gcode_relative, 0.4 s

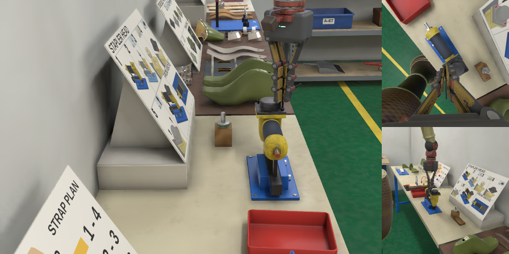R 467 111 989, 1 0 -100, 86 -52 1, 3. Base. Camera 583 1171 1355, 8 -92 -39, -100 -7 -3

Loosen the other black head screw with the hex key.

G91 G1 X3.8 Y-1.4 Z0.9 A-0.8 B0.1 C43.3 S0.0
